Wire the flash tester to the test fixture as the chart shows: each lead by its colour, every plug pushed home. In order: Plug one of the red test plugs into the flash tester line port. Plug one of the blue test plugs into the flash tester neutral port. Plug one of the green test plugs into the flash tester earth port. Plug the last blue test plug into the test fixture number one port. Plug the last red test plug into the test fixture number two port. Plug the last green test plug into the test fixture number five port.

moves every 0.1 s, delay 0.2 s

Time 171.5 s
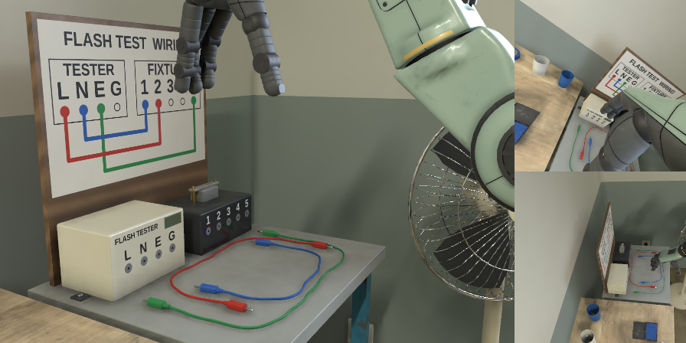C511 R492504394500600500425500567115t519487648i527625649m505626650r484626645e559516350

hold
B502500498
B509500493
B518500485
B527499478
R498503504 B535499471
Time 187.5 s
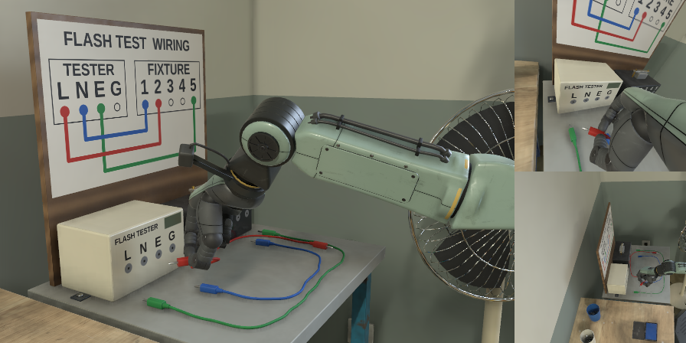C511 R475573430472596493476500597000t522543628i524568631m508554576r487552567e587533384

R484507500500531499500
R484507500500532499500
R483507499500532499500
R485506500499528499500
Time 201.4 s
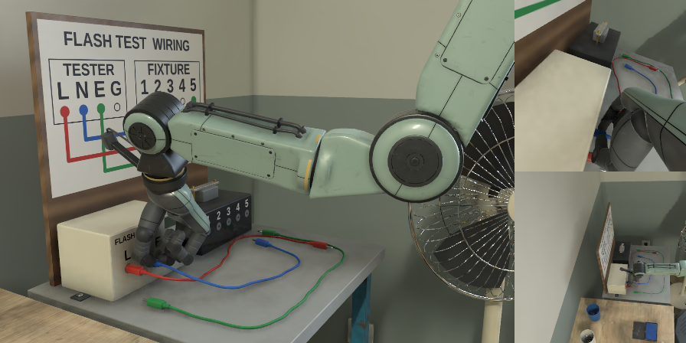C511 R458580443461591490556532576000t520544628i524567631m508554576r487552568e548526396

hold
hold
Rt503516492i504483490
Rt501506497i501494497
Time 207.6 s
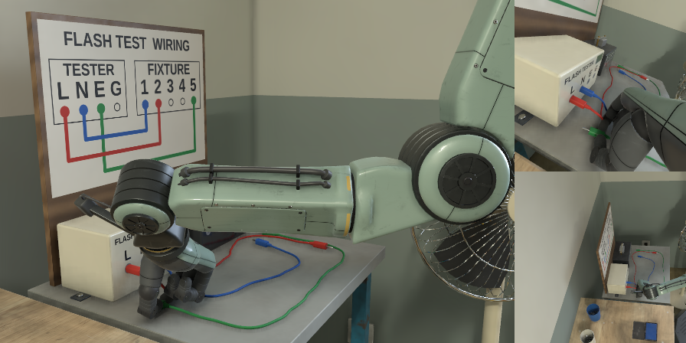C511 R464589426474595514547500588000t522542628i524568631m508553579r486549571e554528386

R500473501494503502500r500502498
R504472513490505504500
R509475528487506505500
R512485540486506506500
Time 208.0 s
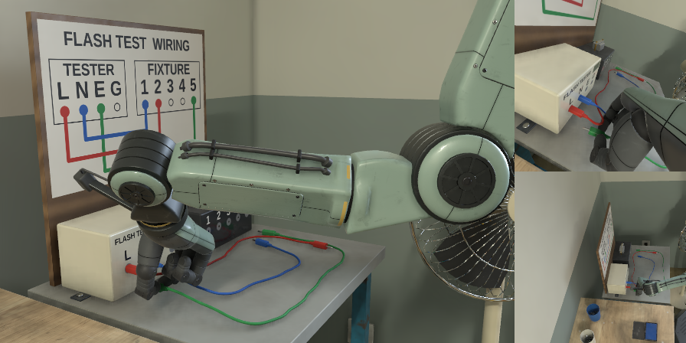C511 R464581426472595510549505587000t522543628i524568631m508554576r486551568e554528386

R514496545487506506500
R510504536491505505500
R504509523495503503500
R498512511
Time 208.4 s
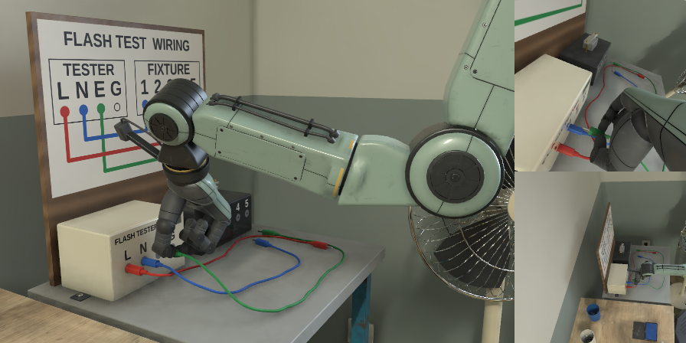C511 R469574443463592492556529578000t522543628i524568631m508554576r486552567e557529394

R495513505500501500500
R496508502
hold
R501500500
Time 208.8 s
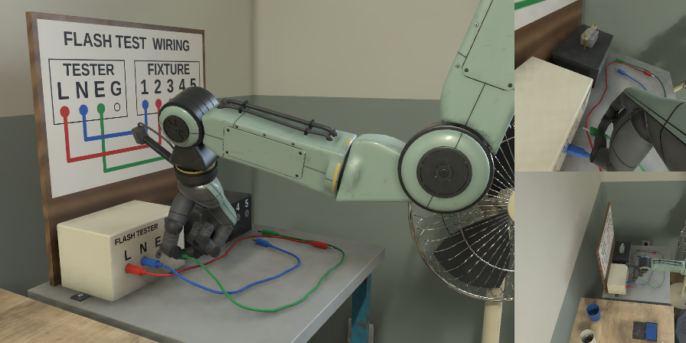C511 R468579447461592490556532576000t522543628i524568631m508554576r486552567e555528396

hold
hold
R498500501500499500500
R496500503500498500500
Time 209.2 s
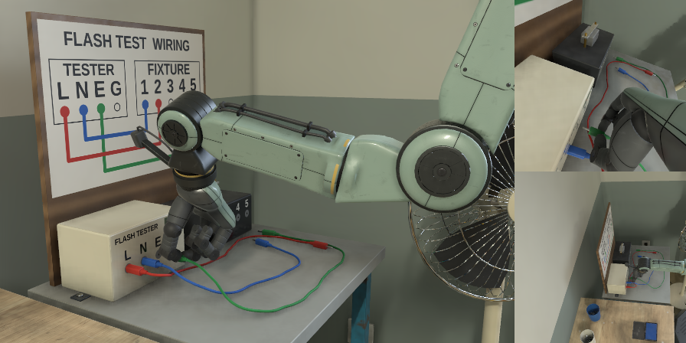C511 R468580448461592490557532576000t522543628i524568631m508554576r486552567e555528396

R495500503
R495500503
R495499503500501500500
R495499502500502500500
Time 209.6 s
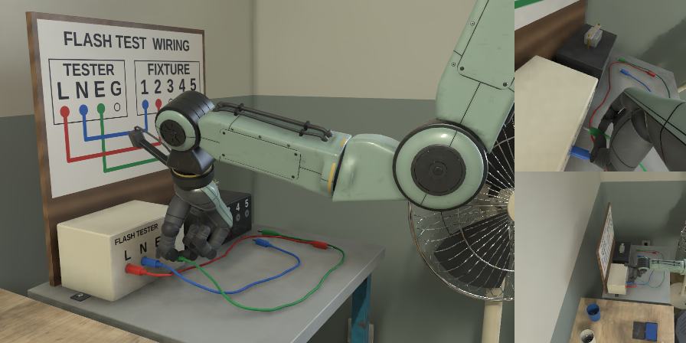C511 R466580449461592490555532577000t522543628i524568631m508554576r486552567e554528396

R496499502
hold
hold
hold
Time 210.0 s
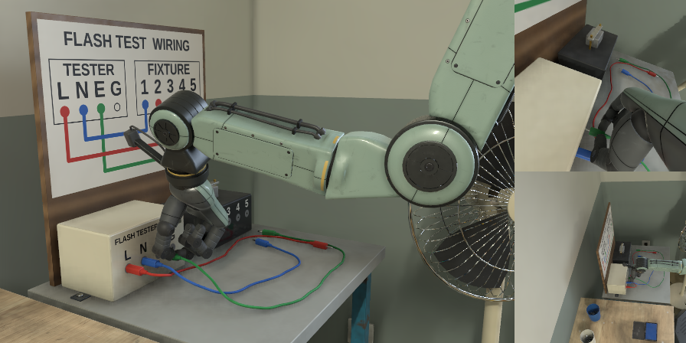C511 R465579449461592490557532576000t522543628i524568631m508554576r486552567e552527397

R496500501500502499500t503516492i503484491r500500501
R494500502499504499500t504520489i504480487
R492499504499504499500
R492499505500503499500t504521489i503479487r500500499
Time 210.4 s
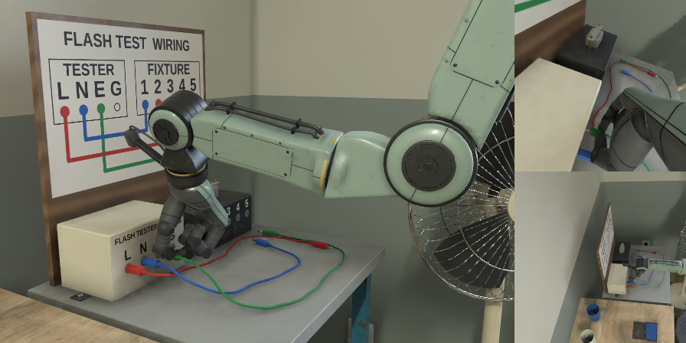C511 R465580449462592491558532575000t521543628i525568631m508554576r486552568e551527397

R490499505500503499500
R489499505
R490499505500501500500
hold
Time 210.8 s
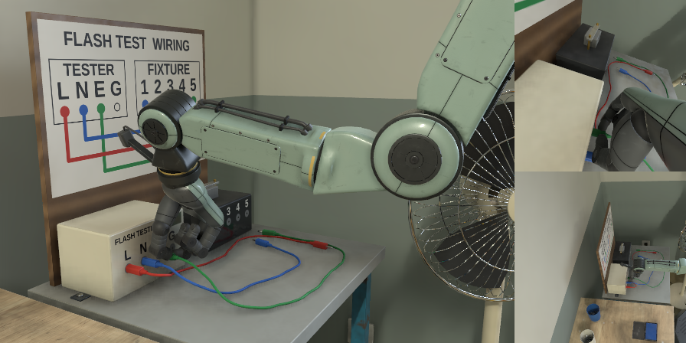C511 R463580450463592492563531571000t519544628i525568631m508554576r486552567e547525399

hold
hold
R499499502501494502500
R504500500501490503500
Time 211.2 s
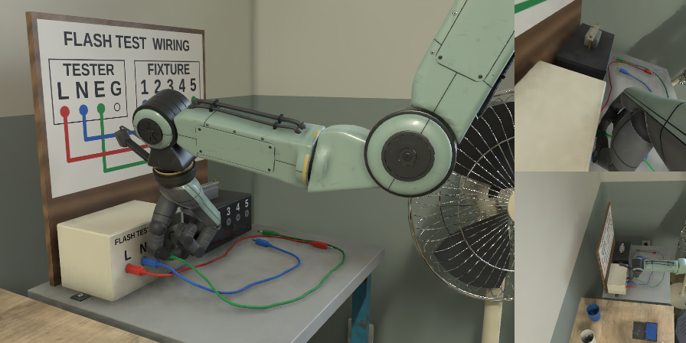C511 R462580451463593492563531571000t519544628i524568631m508554576r486552567e546524399

R504499500501493502500
R503499499t504519489i504481487m500500499
hold
Rt503520488i504479486
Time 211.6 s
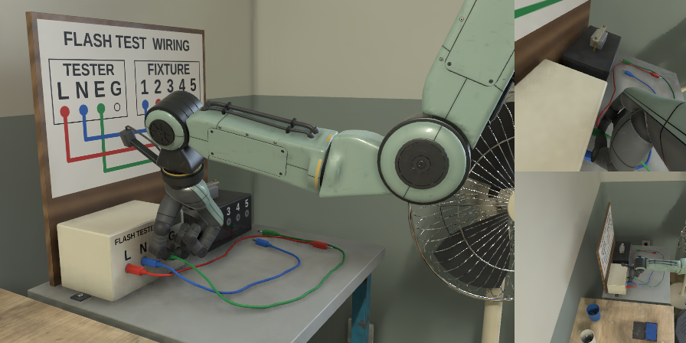C511 R463580451461592490555532577000t521544628i525567631m508554576r486552567e551526398

Rt502516491i503484490
Rt501505497i501494497
Rt500499500i499500500
Ri499501500
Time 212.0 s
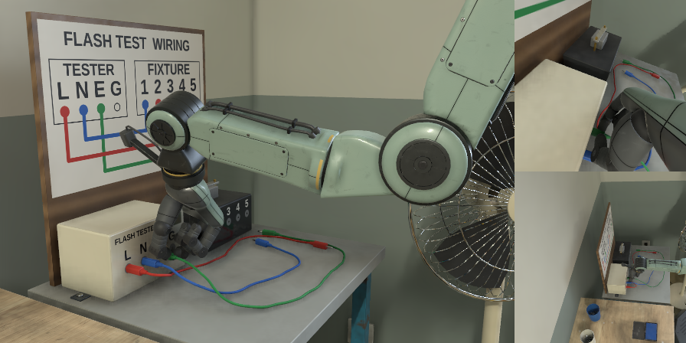C511 R463580450461592490555532577000t521544628i525568632m508554575r486552567e551526398

Rt500500499
Rt500500499i500501499
Rt500497499i500503499
Rt500493501i499508499m500499504r500499504
